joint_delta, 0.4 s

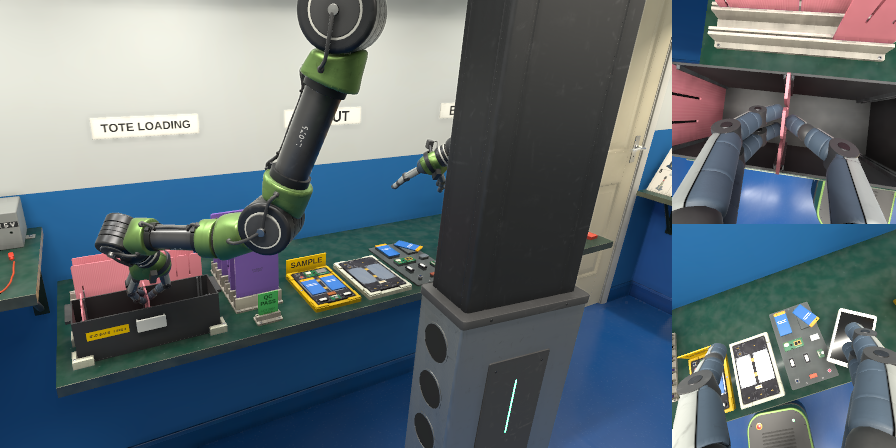R joints 15 -6 117 48 -79 73, 556 -242 1118, 65 -4 -76, -13 -99 -5, 126, tips 0 -75 146, 12 74 147, -12 74 147. L joints 55 13 71 40 -95 32, 455 560 936, 44 16 -89, 14 -98 -10, 1, tips 0 10 145, 12 -9 146, -12 -8 147. Torso joints 831. Base. Camera -648 524 1542, 86 -35 -37, -37 -93 3

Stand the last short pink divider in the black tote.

R500500501500500500500 L500500500500500500515t500507500i500493500m500492500 B500500500
